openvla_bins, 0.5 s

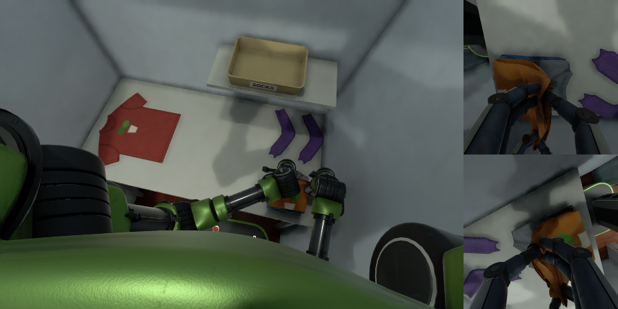R 322 132 846, -4 35 94, -54 78 -31, 0, tips 0 -7 143, 12 6 146, -12 7 146. L 213 107 858, 13 38 92, 25 -91 34, 1, tips 0 10 144, 12 -8 146, -12 -7 146. Base. Camera 967, 0 -40 -92

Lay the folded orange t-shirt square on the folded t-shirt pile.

132 122 160 143 131 126 0 128 128 128 128 128 128 128 128 128 132 123 160 144 131 127 0 128 128 128 128 128 128 128 128 128 128 128 128
